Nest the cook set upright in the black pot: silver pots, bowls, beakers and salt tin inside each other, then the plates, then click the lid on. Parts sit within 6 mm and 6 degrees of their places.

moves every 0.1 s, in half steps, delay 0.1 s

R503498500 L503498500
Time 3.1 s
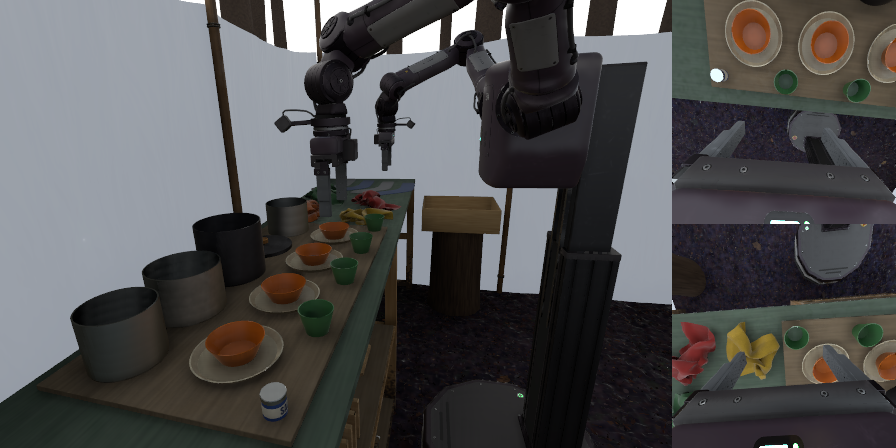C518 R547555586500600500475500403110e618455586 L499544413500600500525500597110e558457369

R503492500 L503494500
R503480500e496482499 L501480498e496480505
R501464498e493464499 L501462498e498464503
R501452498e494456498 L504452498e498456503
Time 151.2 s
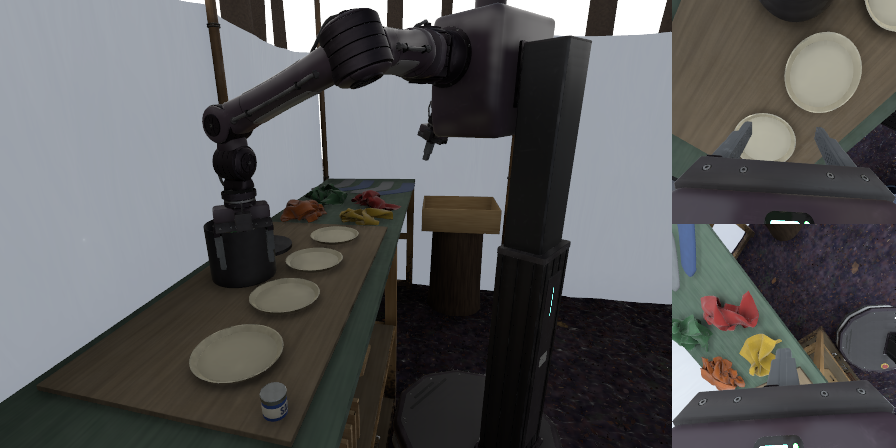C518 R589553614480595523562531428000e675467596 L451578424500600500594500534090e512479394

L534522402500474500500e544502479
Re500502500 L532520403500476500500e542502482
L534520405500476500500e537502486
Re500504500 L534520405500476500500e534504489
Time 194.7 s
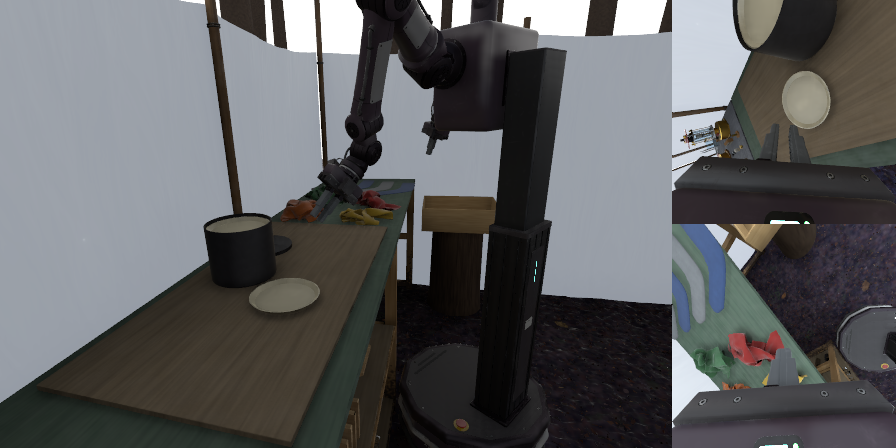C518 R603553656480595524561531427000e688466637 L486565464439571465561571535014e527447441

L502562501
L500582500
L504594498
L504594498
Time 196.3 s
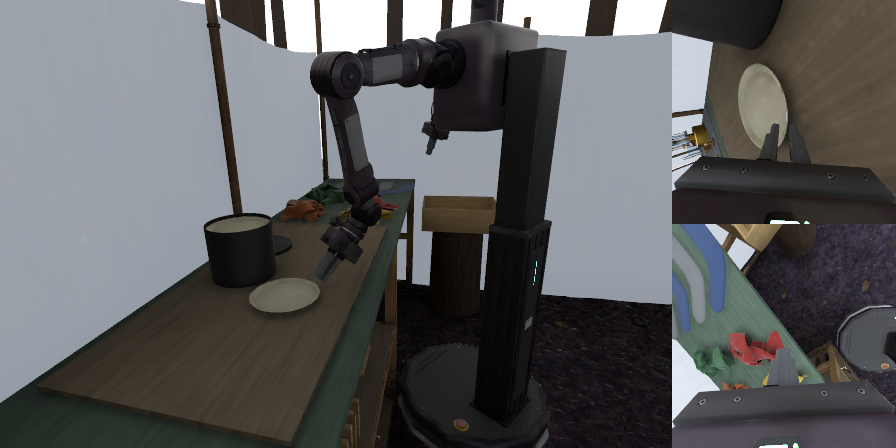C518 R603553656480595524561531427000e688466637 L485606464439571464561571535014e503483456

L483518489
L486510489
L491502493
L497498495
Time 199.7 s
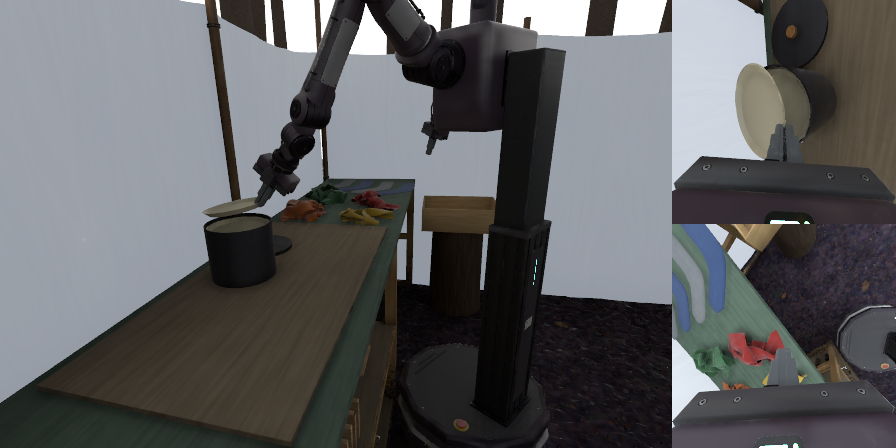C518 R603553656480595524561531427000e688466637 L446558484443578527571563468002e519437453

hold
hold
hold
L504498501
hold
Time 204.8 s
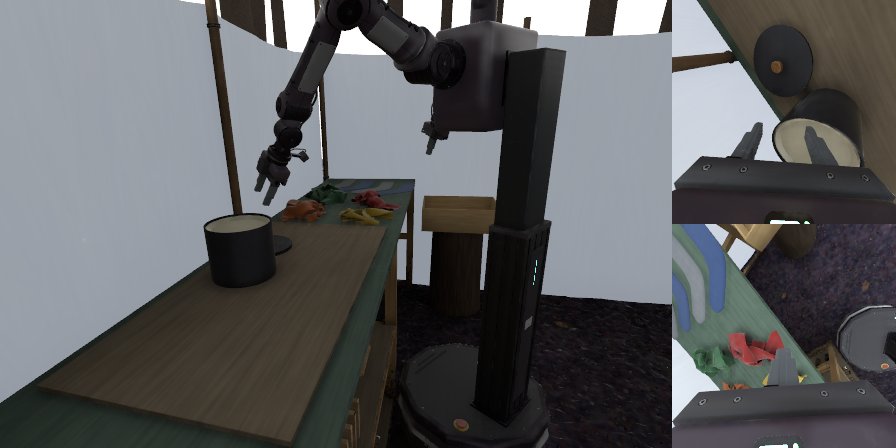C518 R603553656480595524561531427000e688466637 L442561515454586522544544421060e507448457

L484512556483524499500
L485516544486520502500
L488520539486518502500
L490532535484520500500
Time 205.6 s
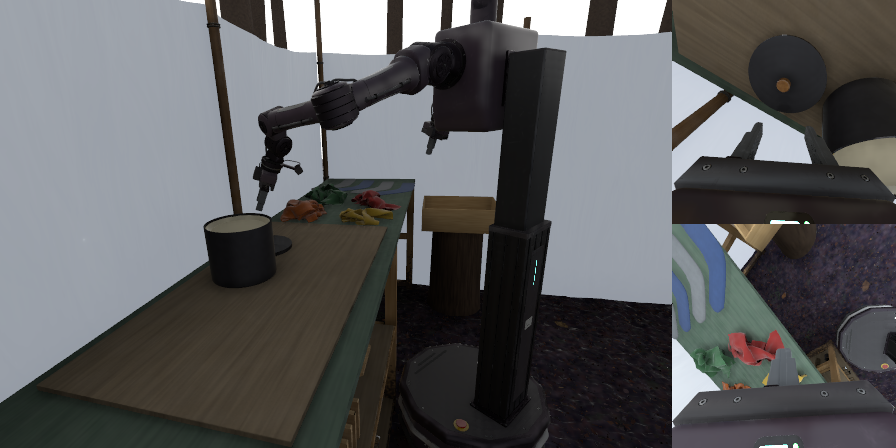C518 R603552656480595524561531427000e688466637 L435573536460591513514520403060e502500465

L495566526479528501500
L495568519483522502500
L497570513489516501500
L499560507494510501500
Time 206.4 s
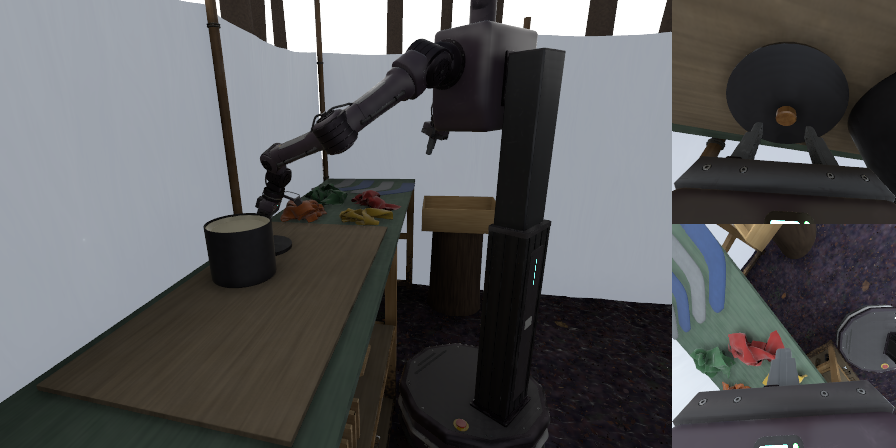C518 R603553656480595524561531427000e688466637 L432600545463593505487500401060e501513481

L501498498
hold
L501508498
L501518496
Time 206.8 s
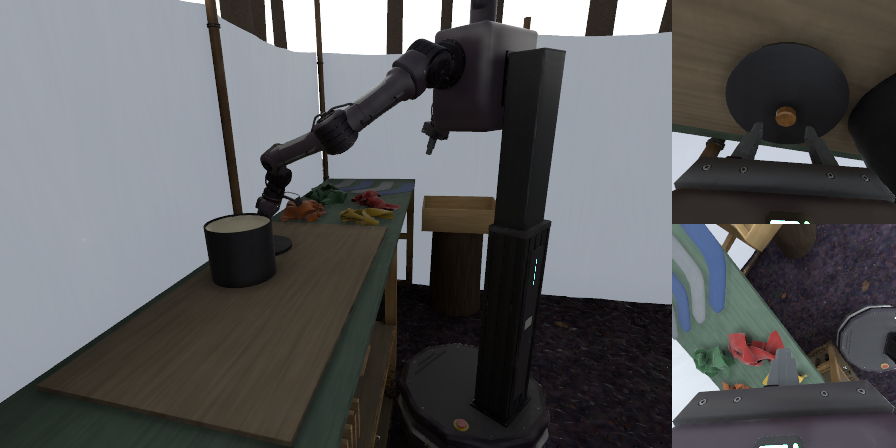C518 R603553656480595524561531427000e688466637 L432600545463593505487501401060e501514481

L501524496
L501526498
L503524500
L501520498
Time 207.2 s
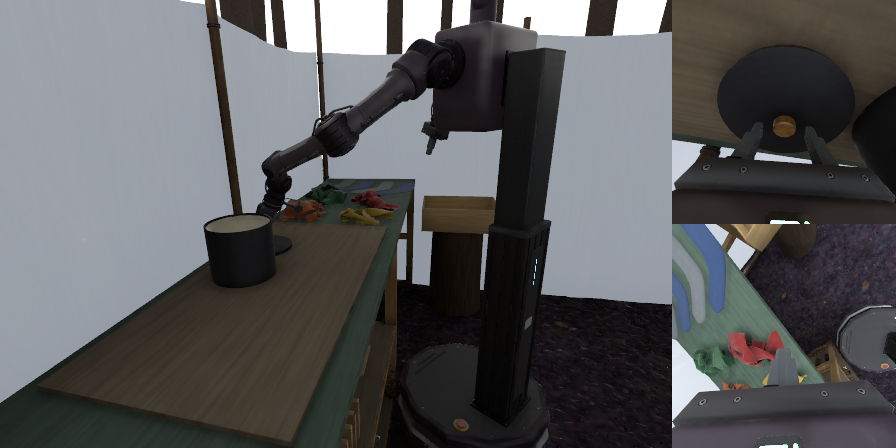C518 R603553656480595524561531427000e688466637 L432607544463593505487501401060e502515483

L503512500
hold
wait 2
L502498497500500500460
L502498497499500502460
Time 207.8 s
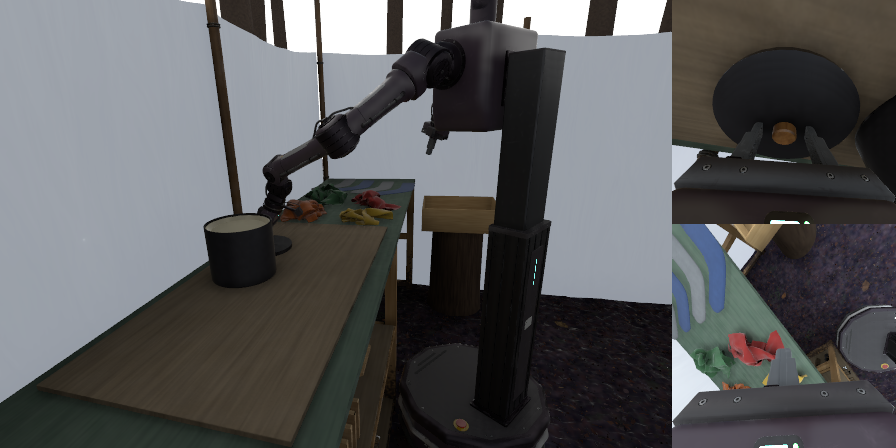C518 R603553656480595524561531427000e688466637 L432609544463593505487501401060e502516484

L501498498499500502460
L503498500500500500500
L503498500500500500466
hold
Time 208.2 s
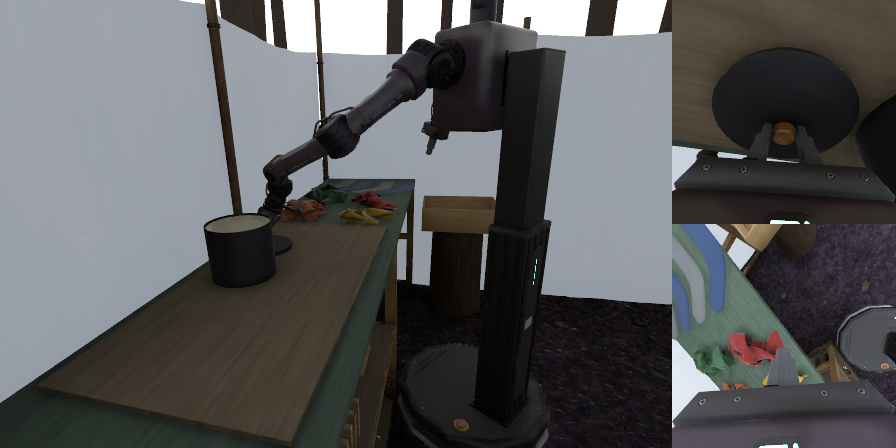C518 R603553656480595524561531427000e688466637 L432609544463593505487500401031e503516484

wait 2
L501488498
L501470498
L501444498
L503418500
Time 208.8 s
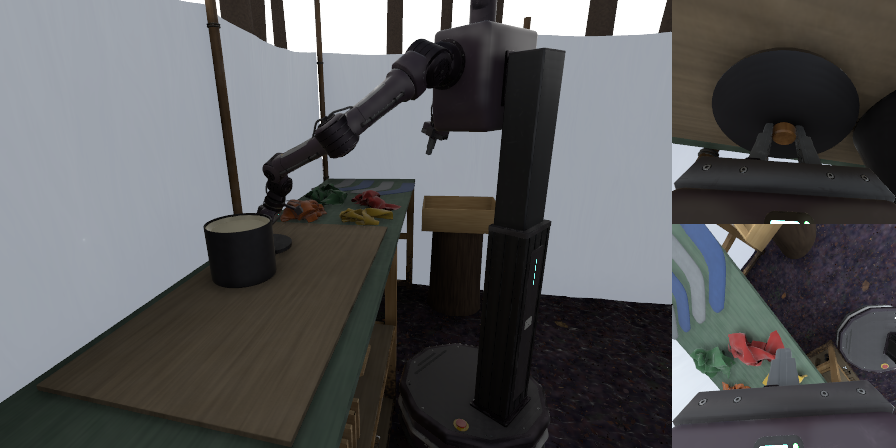C518 R603553656480595524561531427000e688466637 L432606544462593505487500401031e502515483

L501400498
L501392498
L501394498
L501396498
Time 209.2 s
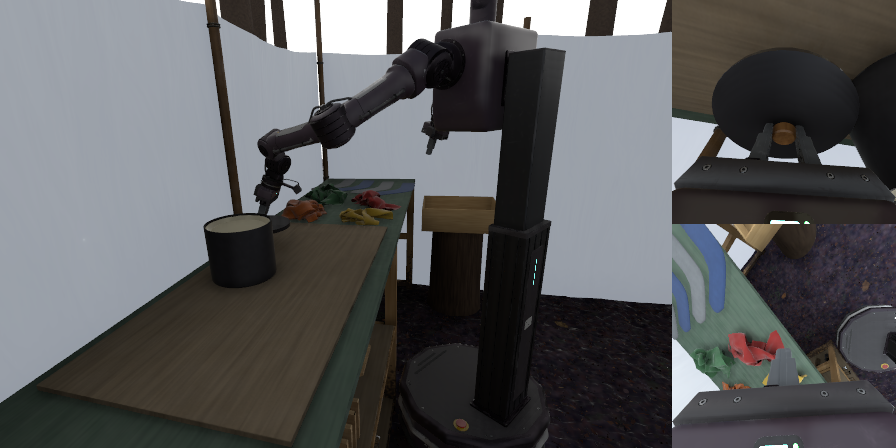C518 R603553656480595524561531427000e688466637 L432587544462593505487500401031e500509478

L502404494
L500418487
L498440470
L497464449
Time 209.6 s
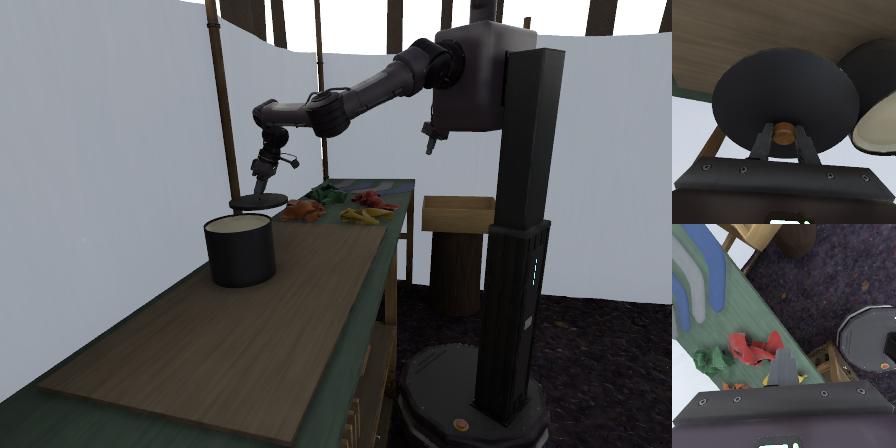C518 R603553656480595524561531427000e688466637 L432567543462593505487500401031e497502476

L497488429
L496504418
L495510422
L496508441
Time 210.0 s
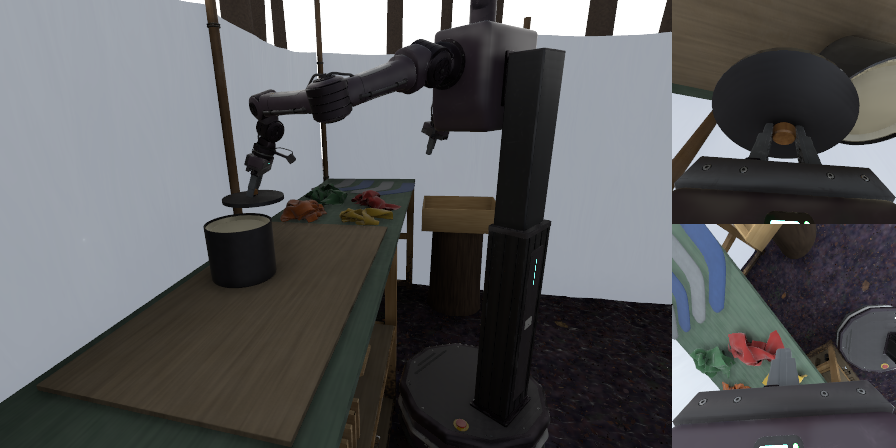C518 R603553656480595524561531427000e688466637 L431563529463593505487500401031e499492464

L498502463
hold
hold
hold
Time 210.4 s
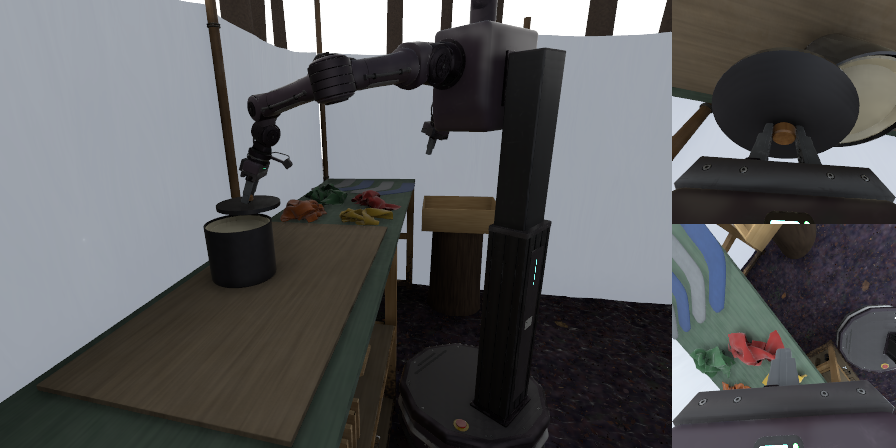C518 R603553656480595524561531427000e688466637 L429565520462593505487500401031e501484459

hold
hold
hold
L505496497
hold
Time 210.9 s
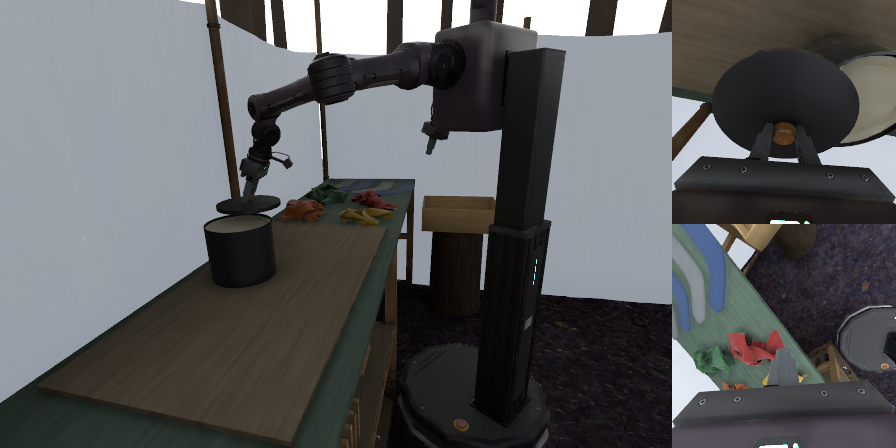C518 R603553656480595524561531427000e688466637 L430565520463593505487500401031e501484459

hold
L502496481
L501498463498500499500
L500498439497500500500
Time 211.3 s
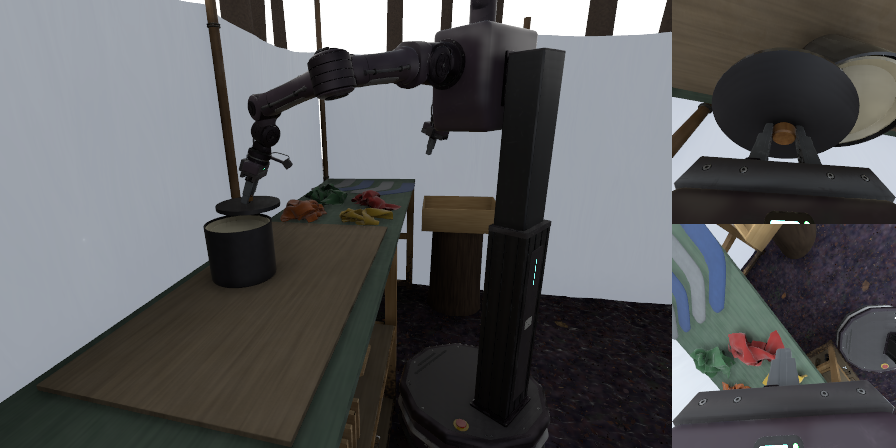C518 R603553656480595524561531427000e688466637 L429565517463593505487500401031e501482458

L499500420496500502500
L498500415494500501500
L499498420494500501500
L498498438
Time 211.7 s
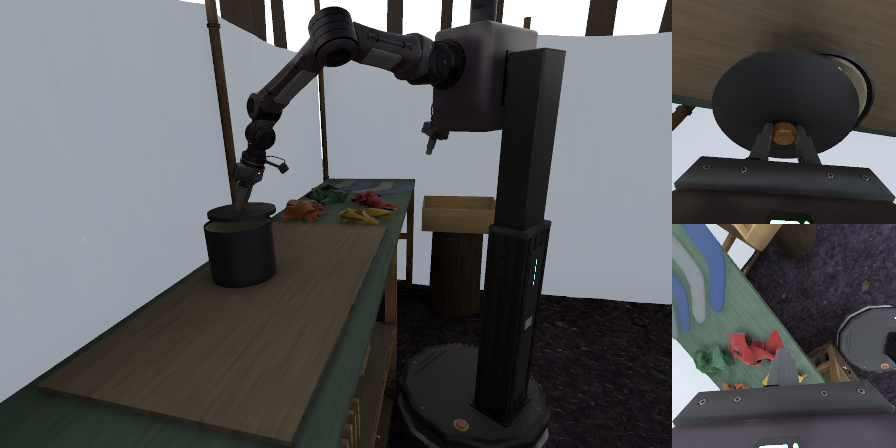C518 R603553656480595524561531427000e688466637 L428566500463593501487496401031e503464457

L499498459497500500500
L502504478
L505510494
L506510499
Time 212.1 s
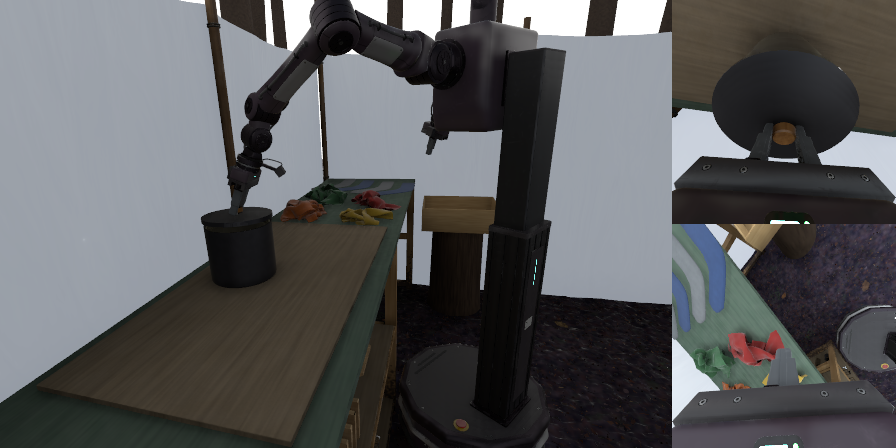C518 R603553656480595524561531427000e688466637 L428567493463593500487495401031e504458457

L504506498
L503500492
L503498490
L503498492502500501500
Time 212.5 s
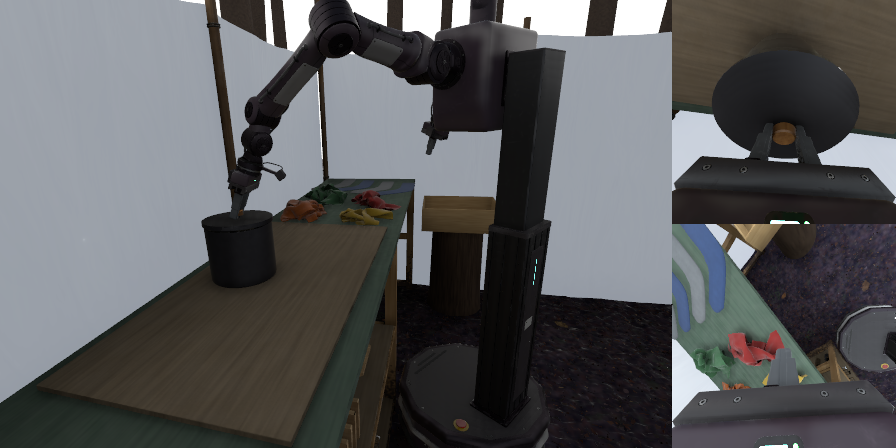C518 R603553656480595524561531427000e688466637 L428569492463593500487495401031e503459457

L503500492504498501500
L503500492506498499500
L504502495506500499500
L504504495
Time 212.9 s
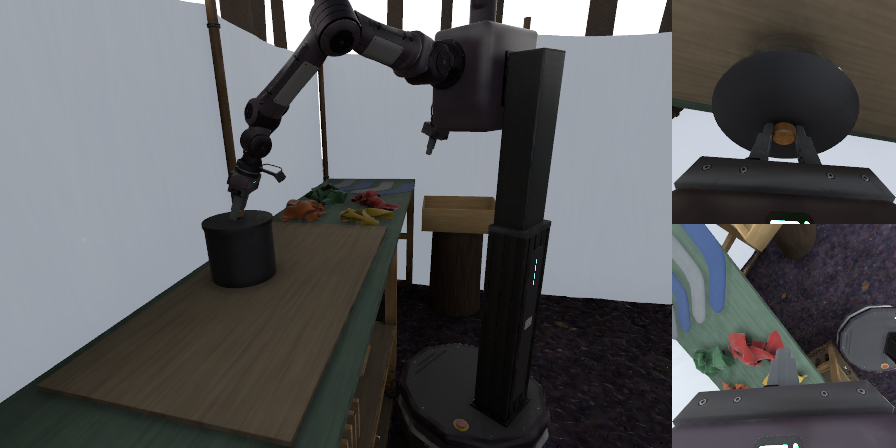C518 R603553656480595524561531427000e688466637 L428570492463593504487499401031e504458457

L504508495
L504512495
L504514495
L505518494
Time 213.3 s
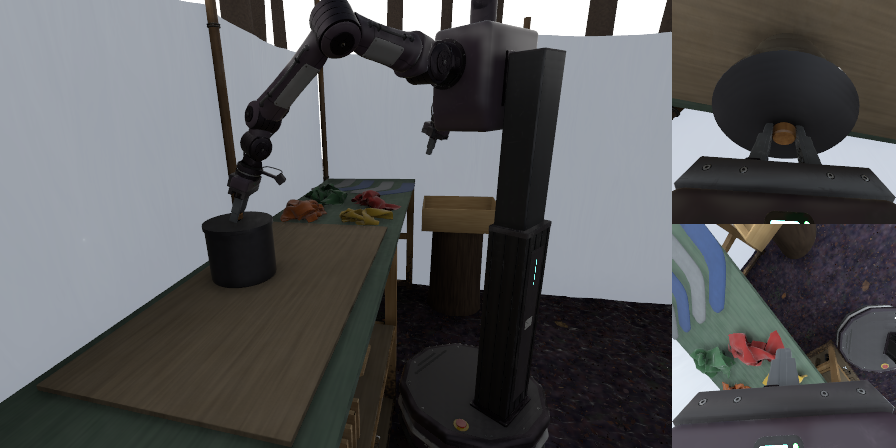C518 R603553656480595524561531427000e688466637 L427571492462593505487500401031e504460457

L505524494
hold
hold
hold
L505516494
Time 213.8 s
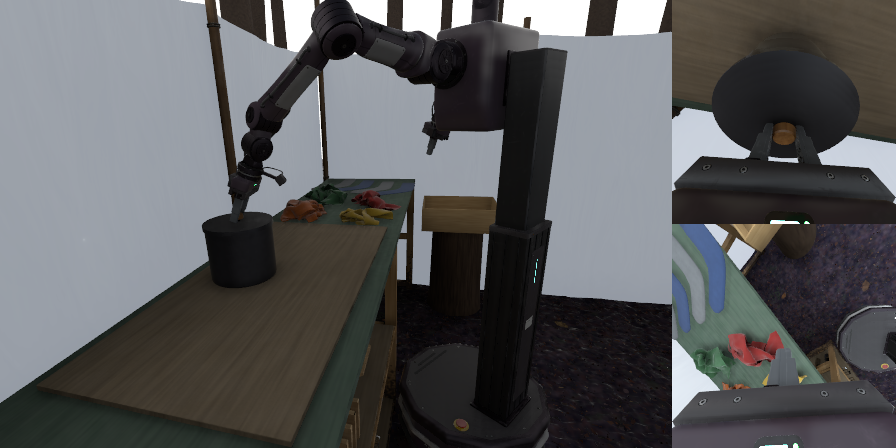C518 R604553657480595524561531427000e688466637 L427571492462592505487500401031e503461457

L505508494
L505500494
L505494494
L505492494
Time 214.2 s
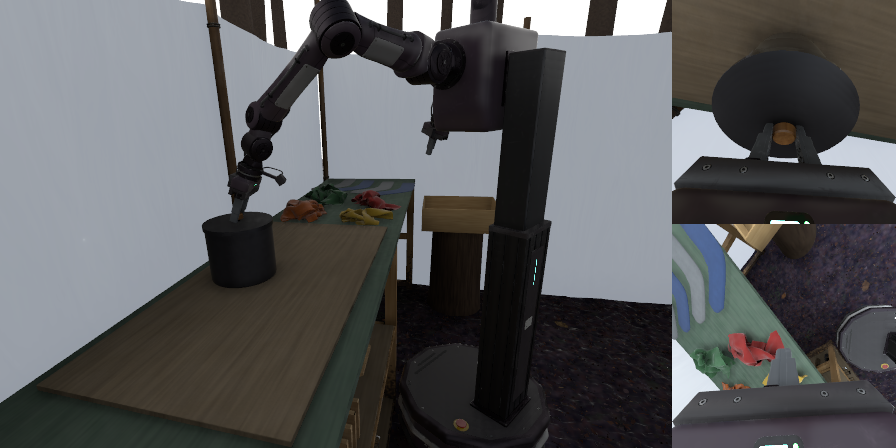C518 R603553656480595524561531427000e688466637 L427571492462592505487500401031e504460457

L505488494
L505488494500500500500
hold
hold
L504490495500498500529
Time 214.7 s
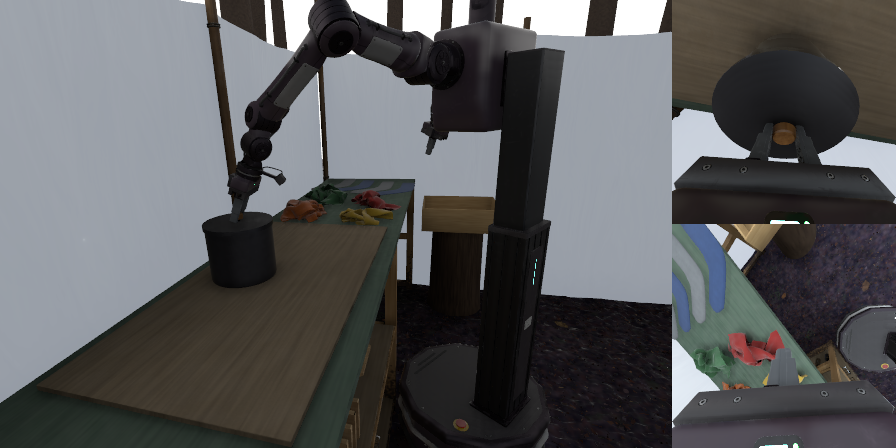C518 R603553656480595524561531427000e688467637 L428571492463593505487500401031e504459457

L504492495
hold
L504494495
L504500498
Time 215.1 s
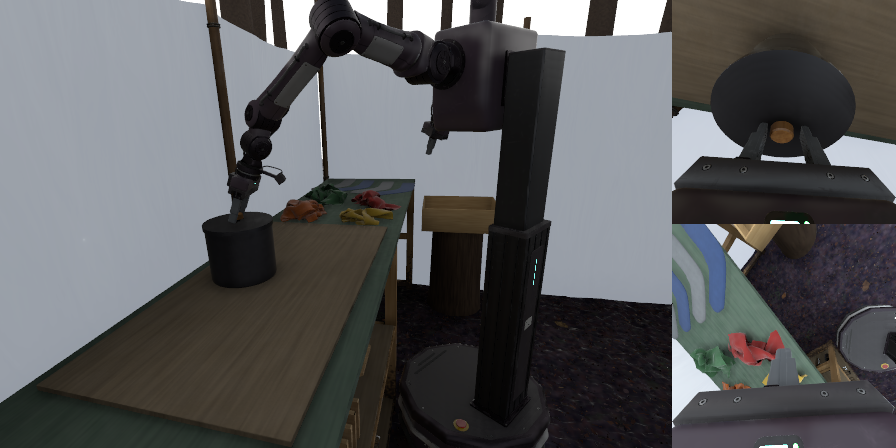C518 R603552656480595524561531427000e688466637 L428571492463593505487500401046e504459457

L503500500
L502484501
L504464501
L520442500
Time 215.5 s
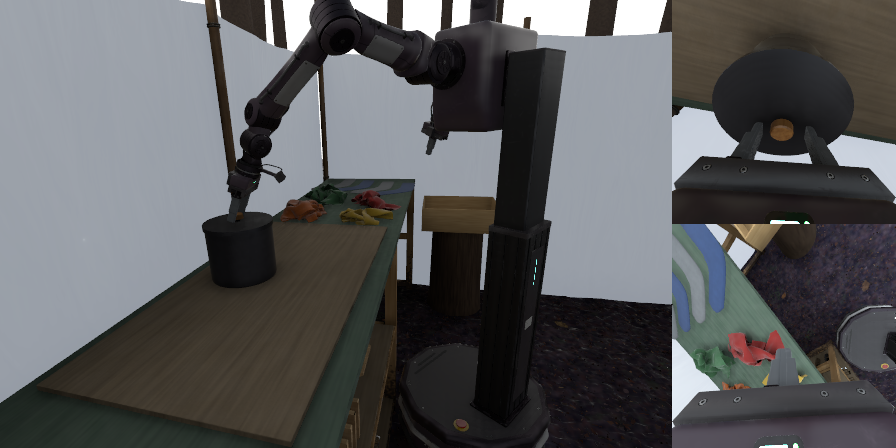C518 R603553656480595524561531427000e688466637 L427568492463593505488500401060e504458457

L539426502
L560430504
L578442505e543426501
L580452505
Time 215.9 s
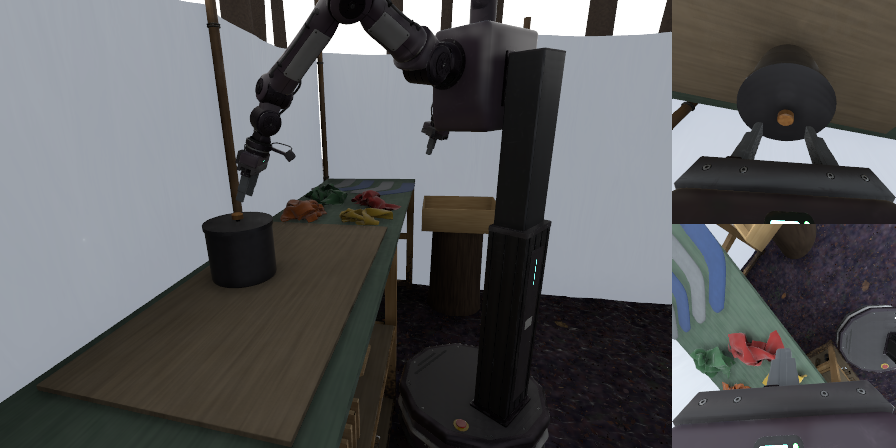C518 R603553656480595524561531427000e688466637 L437554492462593505488500401060e510443456

L573456504
L556468503
L537478501
L520490500
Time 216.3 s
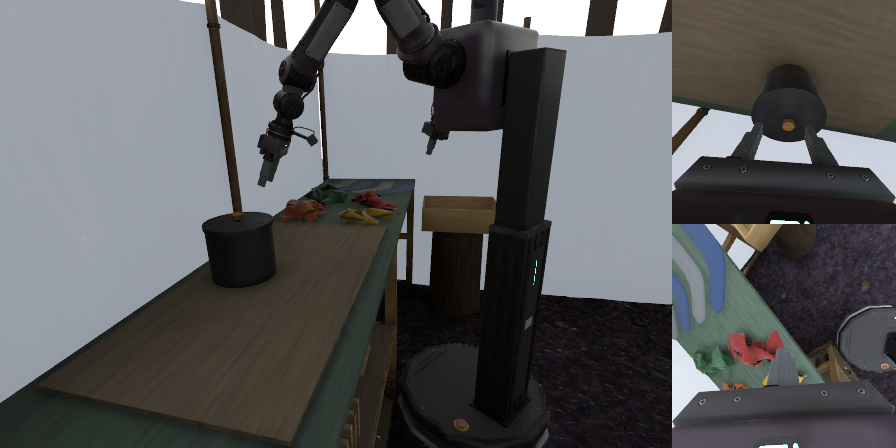C518 R603553656480595524561531427000e688466637 L451546494462592505488500401060e521431456

hold
hold
hold
hold
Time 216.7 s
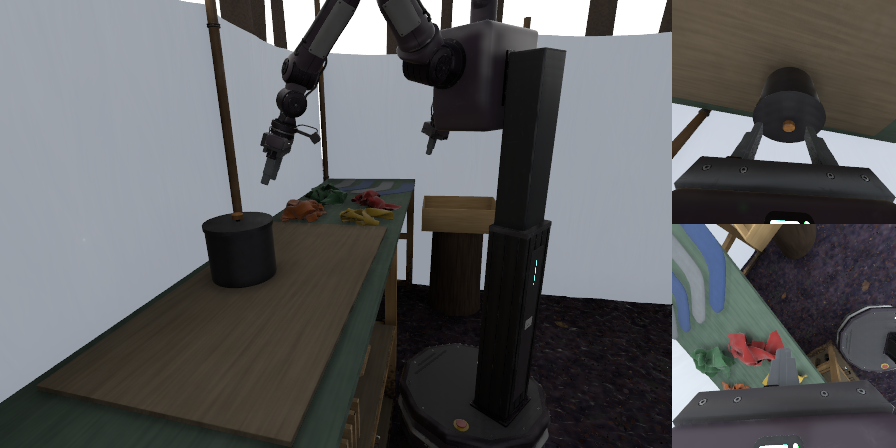C518 R603553656480595524561531427000e688466637 L453545494463593505488500401060e522429456

hold
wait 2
L500498500
hold
hold
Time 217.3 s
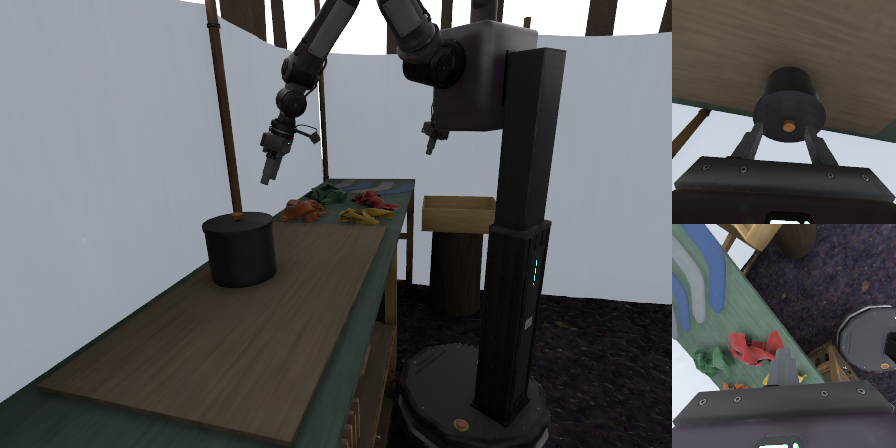C518 R603553656480595524561531427000e688466637 L452545494463593505488500401060e522429456

hold
hold
hold
hold
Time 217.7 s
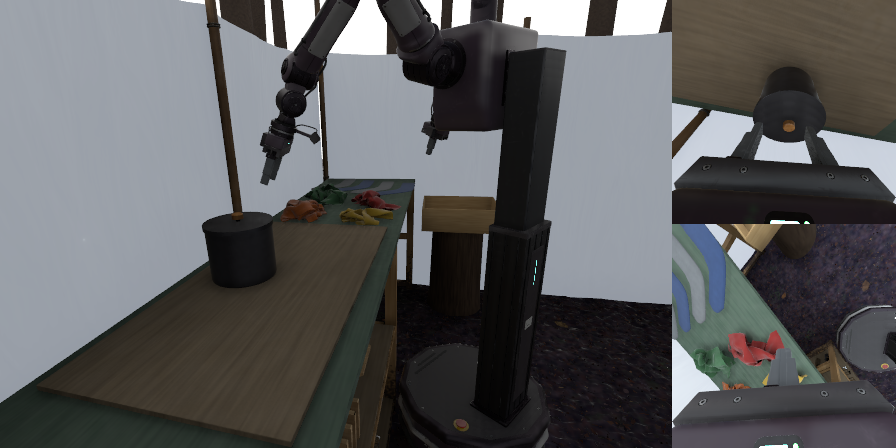C518 R603553656480595524561531427000e688466637 L452545494463593505488500401060e522430456

hold
hold
hold
hold
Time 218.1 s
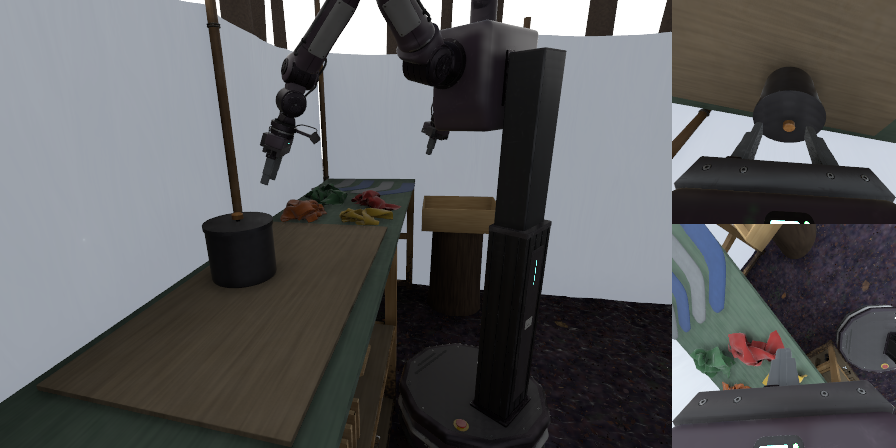C518 R603553656480595524561531427000e688466637 L452545494463593505488500401060e522430456

done
